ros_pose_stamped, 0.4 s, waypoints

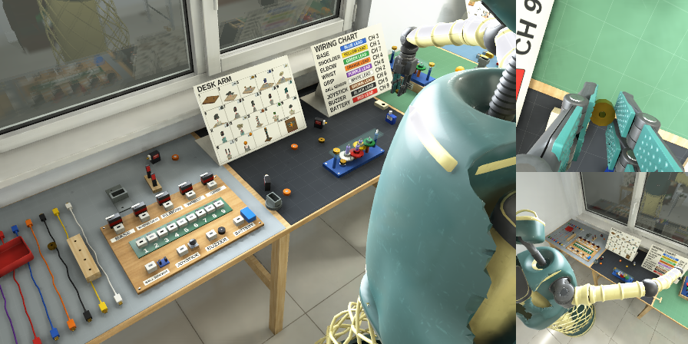R 946 -542 77, -1 0 -100, -92 -39 1, 21. Base. Camera -362 565 1017, 71 -25 -66, -33 -94 0
pose: {position: {x: 0.9459, y: -0.5416, z: 0.0770}, orientation: {x: 0.834, y: -0.551, z: -0.004, w: 0.001}}
gripper: {position: 0.0212}
base: {forward: 0.0000, left: 0.0000, turn_left: 0.000}

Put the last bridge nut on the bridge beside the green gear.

pose: {position: {x: 0.9465, y: -0.5416, z: 0.0261}, orientation: {x: 0.832, y: -0.555, z: -0.001, w: 0.000}}
gripper: {position: 0.0116}
